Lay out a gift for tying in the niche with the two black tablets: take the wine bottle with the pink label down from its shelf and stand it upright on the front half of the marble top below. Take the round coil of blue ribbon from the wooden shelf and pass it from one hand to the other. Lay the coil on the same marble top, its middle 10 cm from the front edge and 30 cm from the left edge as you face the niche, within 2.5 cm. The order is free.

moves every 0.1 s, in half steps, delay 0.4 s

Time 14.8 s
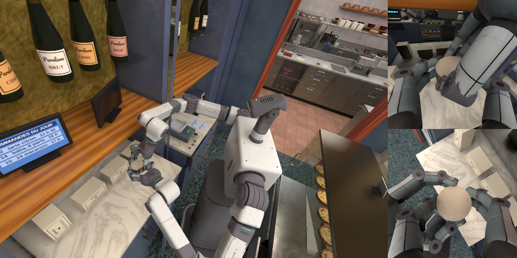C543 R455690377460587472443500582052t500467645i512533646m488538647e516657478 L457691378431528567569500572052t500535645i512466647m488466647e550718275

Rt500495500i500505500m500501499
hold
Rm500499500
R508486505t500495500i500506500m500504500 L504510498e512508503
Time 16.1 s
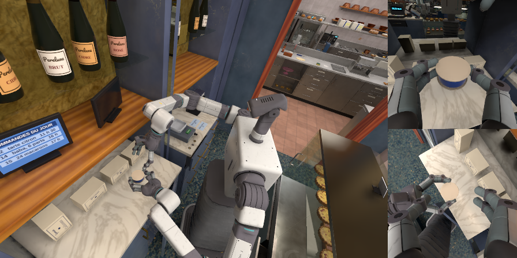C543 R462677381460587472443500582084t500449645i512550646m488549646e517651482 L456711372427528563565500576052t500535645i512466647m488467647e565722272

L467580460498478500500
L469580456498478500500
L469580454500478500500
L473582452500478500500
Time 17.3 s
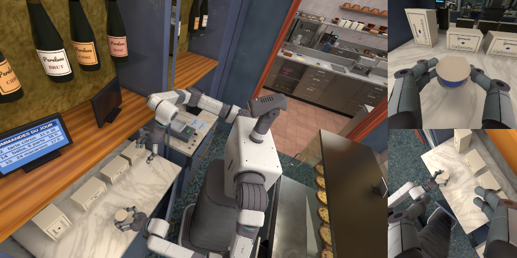C543 R464670383460587472443500582084t500449645i512550646m488549646e518648483 L438767346409528530531499595052t500535645i512466647m488467647e577738291

hold
hold
hold
hold
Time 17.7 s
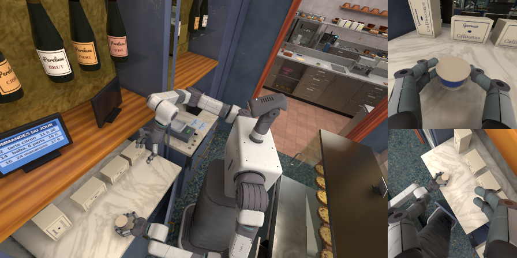C543 R464670383460587472443500582084t500449645i512550646m488549646e518648483 L438777344408528528529500596052t500535645i512466647m488467647e576737291

hold
L500496502
hold
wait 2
L502498500
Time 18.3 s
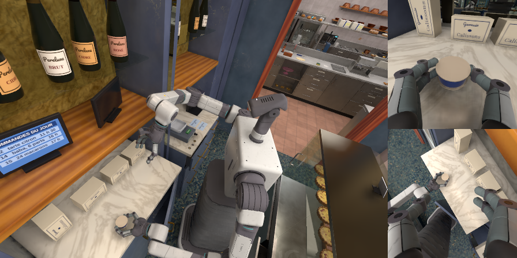C543 R464670383460587472443500582084t500449645i512550646m488549646e518648484 L438776344408528528529500596052t500535645i512466647m488467647e576738291

L502502500
L502506502
L504508502
L504508502
L502508502
L502508502
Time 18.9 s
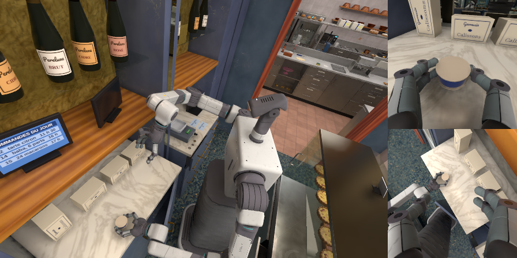C543 R464670383460587472443500582084t500449645i512550646m488549646e518648484 L437777344408528528529500596052t500535645i512466647m488467647e575737291

L502508500
L502496502
hold
hold
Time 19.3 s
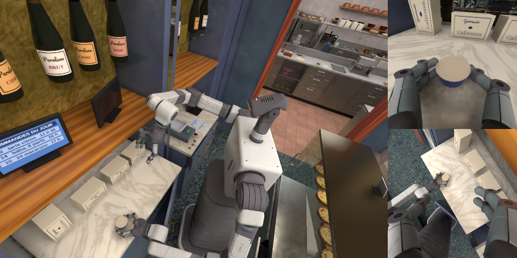C543 R464670383460587472443500582084t500449645i512550646m488549646e518648483 L437779344408528528529500596052t500535645i512466647m488467647e574737291

hold
hold
hold
R503466508499508508500t500497500i500503500m500503500 L502496500t500493499i500507499m500505499
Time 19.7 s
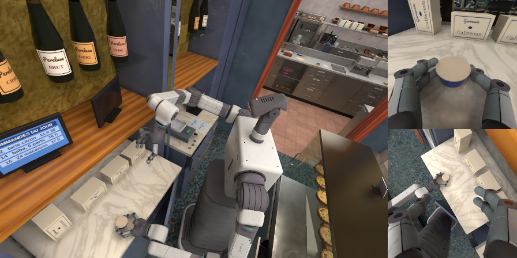C543 R464670383460587472443500582084t500449645i512550646m488549646e518648483 L437779344408528528529500596052t500535645i512466647m488467647e574737291

R503434516499516516500t500492500i500509500m500509500 L504492500t500498500i500502500m500501500
R500412524499522520500t500490500i500510500m500511500 L510468499t500501500i500499500m500499500
R496402534498526524500i500508500 L518440497t500501500i500498500m500498500
R489400541500528526500 L533424492t500502500i500498500m500498500
R485406547500528526500 L545420491t500502500i500498500m500497500
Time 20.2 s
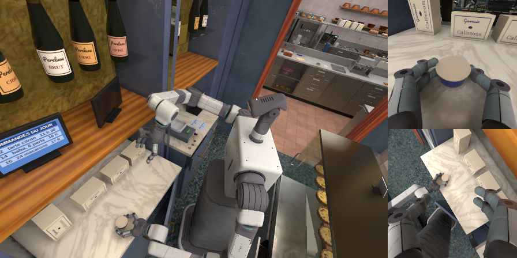C543 R464666384456586474447499585087t500448645i512551646m488551646e519644484 L437779344408528528529500596053t500536646i512466647m488467647e575737291

R480408553500528526500 L547430489t500506500i500494500m500493500
R478408559500528526500 L547440487t500511500i500489500m500488500
R478412563500528526500 L543454489t500514500i500486500m500485500
R478414565502528528500 L535464492
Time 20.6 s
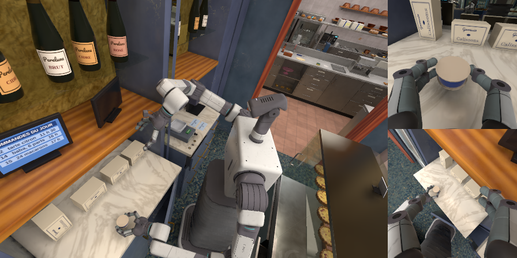C543 R461646391437576484465491593104t500439645i512560647m488560646e524632486 L442767343408528528529500596057t500538646i512463647m488465647e585737291

R480420565502528526500 L518480497
R482420565500528526500
R484422565500526528500 L502496500
R486422565500526528500
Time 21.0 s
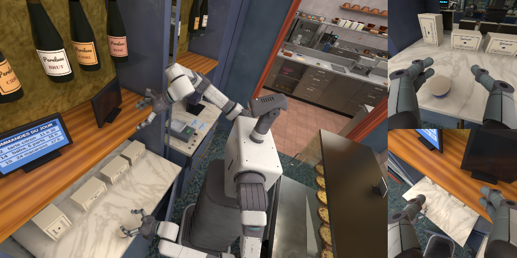C543 R456626404422562498487486598105t500439645i512560647m488561646e529623489 L452756340408528528529500596081t500550646i512452647m488452647e594735290

R492424566500528528500
R496424564500528528500
R500426560500526528500
R502426558500526528500
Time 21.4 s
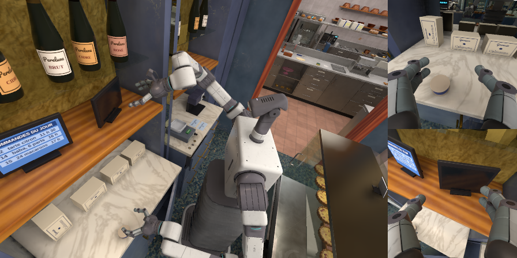C543 R451609418412545516510485598105t500439645i512560647m488561646e535616491 L453754339408528528529500596088t500553646i512448647m488448647e595735289

R506430557500524528500
R508434555500524526500
R507440549500522524500
R503450540501518520500
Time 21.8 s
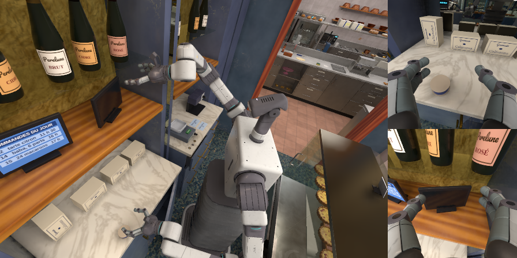C543 R449593432410527534532490594105t500439645i512560647m488561646e539611492 L453754339408528528529500596088t500553646i512448647m488448647e595735289

R496462536501512514500
R488474533499508510500
R491486521
R497494508500502502500
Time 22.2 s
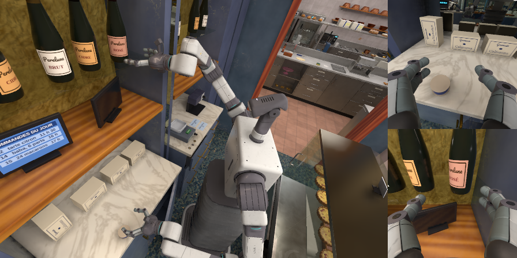C543 R450579443413511549549497587105t500439645i512560647m488561646e543607492 L453754339408528528529500596088t500553646i512448647m488448647e595735289

hold
hold
hold
hold
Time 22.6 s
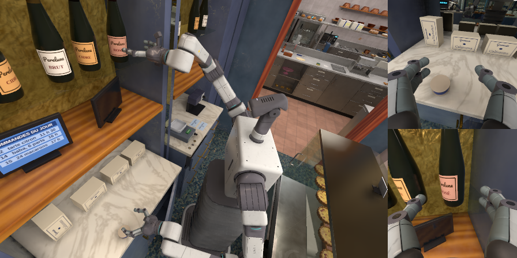C543 R447575448415506553553501585105t500439645i512560647m488561646e543607492 L453754339408528528529500596088t500553646i512448647m488448647e595735289

R504500504 L502498502
hold
hold
hold
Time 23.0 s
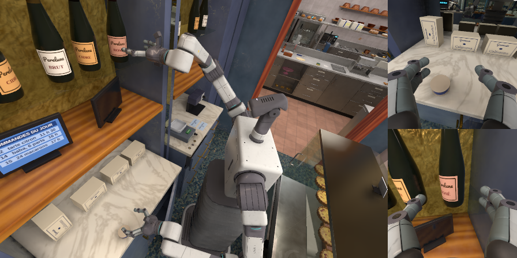C543 R448575448416505553553501585105t500439645i512560647m488561646e543606491 L453754339408528528529500596088t500553646i512448647m488448647e595735289

hold
L495520484t500499500i500501500m500501500
L486546467
L482566467500500502500
L484574475
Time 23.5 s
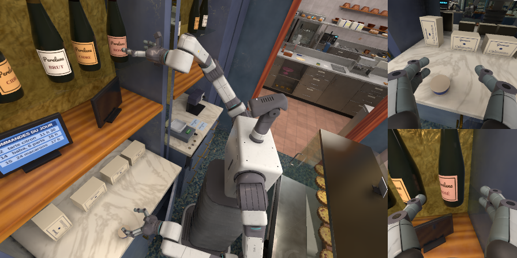C543 R447575448416506553553501585105t500439645i512560647m488561646e543607492 L453754339408528528529500596088t500553646i512448647m488448647e595735289

L483570487
L480558499t500498500i500502500m500502500
L480544507t500499500i500501500m500501500
L483528509t500495500i500504500m500504500
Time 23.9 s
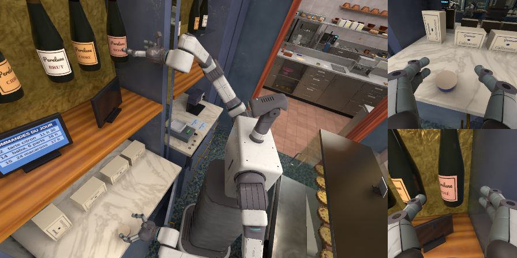C543 R448575448416506553553501585105t500439645i512560647m488561646e543607492 L450766334408527528529500596087t500552646i512449647m488449647e588730281

L492514505t500497500
Lt500497500
Lt500501500
Lt500501500i500501500m500502500
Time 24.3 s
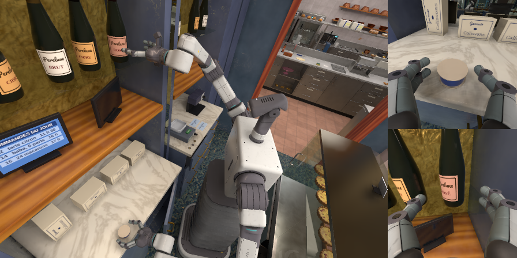C543 R447575448416506553553501585105t500439645i512560647m488561646e543607492 L445778333408527528529500596084t500551646i512450647m488450647e580731280

Lt500496500i500504500m500505500
Lt500496500i500505500
Lt500496500m500505500
Lt500497500i500505500m500505500
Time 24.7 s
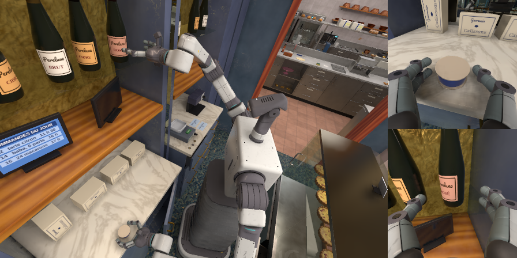C543 R448575448416506553553501585105t500439645i512560647m488561646e543607492 L444779333408527528529500596079t500549646i512453647m488452647e579731281

L502496502i500505500m500505500
Lt500496500i500505500m500505500
Lt500496500i500505500m500505500
Lt500495500i500505500m500505500
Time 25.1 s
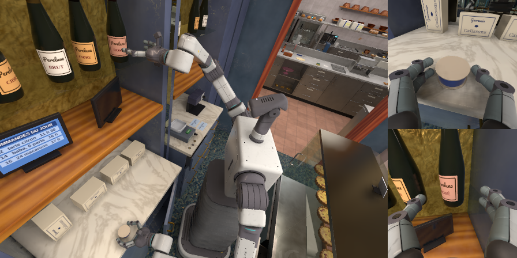C543 R447575448416506553553501585105t500439645i512560647m488561646e543607492 L444779333408527528529500596071t500545646i512457647m488458647e579731281

Lt500495500i500505500m500505500
Lt500495500i500505500m500505500
Lt500495500i500505500m500505500
Lt500500499i500500499m500505500
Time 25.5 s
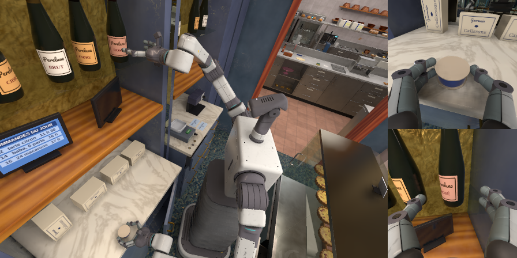C543 R448575448416506553553501585105t500439645i512560647m488561646e543607492 L444779333408527528529500596061t500541646i512463647m488463647e579731281

Lt500497499i500502499m500502499
Lt500492499i500506499m500504499
Lt500487498i500509499m500507498
Li500509499m500508499
Lt500488498i500510499m500509499
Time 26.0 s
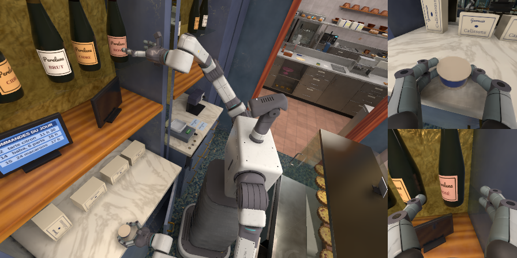C543 R447575448416506553553501585105t500439645i512560647m488561646e543607492 L444779333408527528529500596054t500538645i512466646m488468647e579731281

hold
Li500510498
hold
L502496502
L502490504
L498482506
L489480517
L480484531
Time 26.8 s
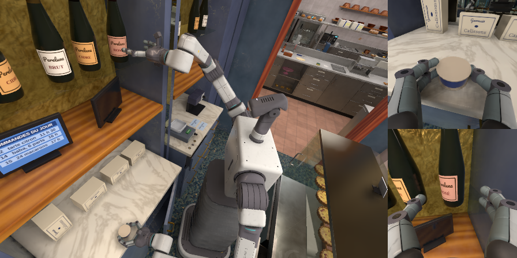C543 R448575448416506553553501585105t500439645i512560647m488561646e543607492 L444779333408527528529500596052t500536645i512467647m488469647e579731281

L475492538
L475502540
L482508531
L491508519
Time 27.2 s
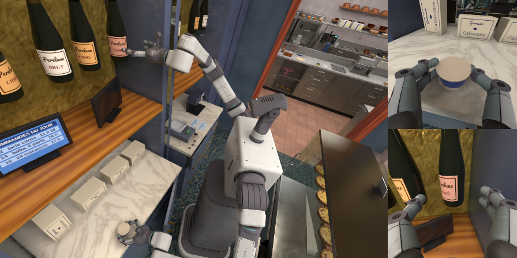C543 R448575448416505553553501585105t500439645i512560647m488561646e543607492 L442776337408527528529500596051t500536645i512467647m488469647e578733284

R506496500 L497506510
L500504502t500491499i500507499m500506499
Lt500497500i500502500m500502500
Lt500501500i500499500m500499500
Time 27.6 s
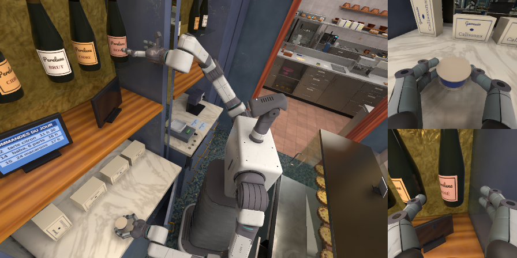C543 R447575448416506553553501585105t500439645i512560647m488561646e543607492 L437778343408527528529500596051t500536645i512467647m488469647e574737290

Lt500501500i500499500
Lt500502500i500498500m500498500
Lt500502500i500498500m500497500
Lt500505500i500494500m500492500
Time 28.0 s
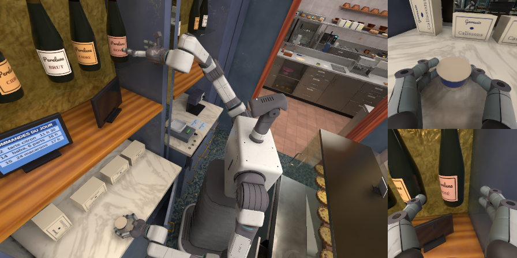C543 R448575448416505553553501585105t500439645i512560647m488561646e543607492 L437779343408527528529500596054t500538646i512466647m488468647e574737290

Lt500510500i500489500m500487500
Lt500510500i500488500m500487500
Lt500506500i500492500
hold
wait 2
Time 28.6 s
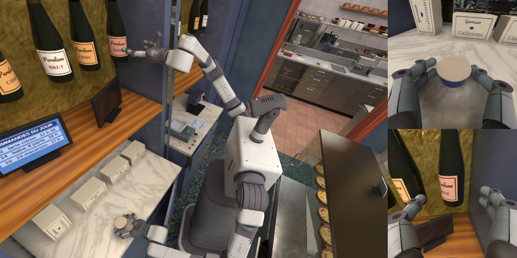C543 R448575448416506553553501585105t500439645i512560647m488561646e543607492 L437779343408527528529500596070t500545646i512458647m488458647e574737290

hold
R481498517 L508468501t500504500i500495500m500496500
R454500533 L516438497
R435502548 L530422494
R426500553 L543420491
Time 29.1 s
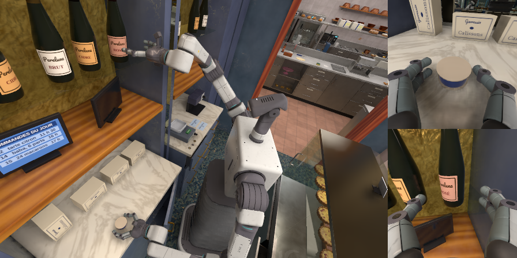C543 R448575448416506553553501585105t500439645i512560647m488561646e543607492 L437779343408527528529500596080t500549646i512453647m488452647e574737290

R426498555 L549428487
R432498550 L549440485
R443498538 L543456489
R450498533t500506500i500497500m500497500 L537466490
